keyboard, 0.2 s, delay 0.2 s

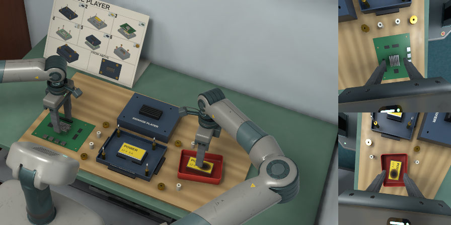R 201 1319 1072, 0 100 0, 31 0 95, 64. L -296 1358 1230, 0 100 0, -38 0 -92, 64. Base. Camera 2214, 5 72 69, 100 -7 0

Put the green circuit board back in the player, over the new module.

L> f9 x14
